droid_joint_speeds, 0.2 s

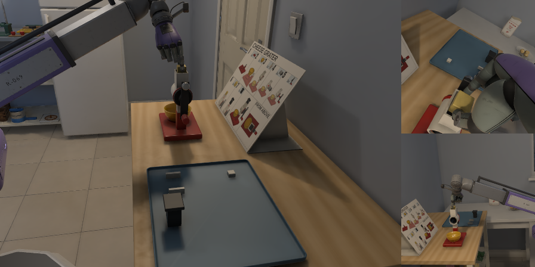R joints -5 115 197 -42 -109 98, 701 -72 241, 25 -6 -97, -24 -97 0, 10, tips 16 24 122, 15 66 123, 7 33 70, -8 29 64, -18 31 56. Torso joints 499. Base. Camera 324 -971 509, 40 79 -46, 90 -44 3

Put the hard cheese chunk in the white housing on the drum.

[0.00, 0.02, 0.001, 0.00, -0.01, -0.01, 0.88, 0.002, -0.006, 0.001, -0.001, 0.005, 0.001, 0.000, 0.000, 0.000, 0.007, 0.000, 0.001, 0.005, 0.000, -0.001, 0.000, 0.000, 0.000, 0.00]
